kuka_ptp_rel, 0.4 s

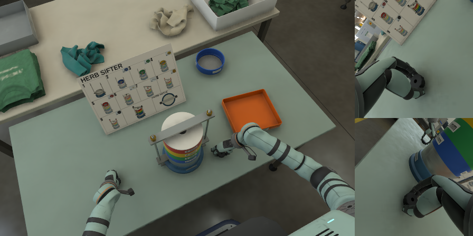R joints 25 32 -25 96 81 -80 -13, 458 -146 14, 0 0 -100, 42 91 0, 27, tips 14 19 104, 18 59 105, 3 59 105. L joints 37 57 -46 89 53 -53 54, 545 314 14, 0 0 -100, -100 9 0, 28, tips 12 -19 105, 18 -60 105, 4 -58 105. Torso joints 255. Base. Camera 195 158 1062, 43 -17 -89, -43 -90 -3

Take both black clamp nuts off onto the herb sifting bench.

R: PTP_REL {A1 0.11, A2 0.08, A3 0.00, A4 0.26, A5 -0.07, A6 -0.11, A7 0.58}
R: GRIP(33.9)
R: SET_thumb({thumb_x -0.7, thumb_y -12.6, thumb_z 2.1})
R: SET_index({index_x 0.3, index_y 8.9, index_z 1.4})
R: SET_middle({middle_x -0.2, middle_y 6.7, middle_z 1.0})
L: PTP_REL {A1 0.05, A2 0.15, A3 0.08, A4 0.44, A5 0.09, A6 -0.40, A7 0.32}
L: GRIP(33.8)
L: SET_thumb({thumb_x -0.6, thumb_y 9.5, thumb_z 1.2})
L: SET_index({index_x 0.5, index_y -7.1, index_z 1.1})
L: SET_middle({middle_x -0.1, middle_y -6.1, middle_z 0.6})
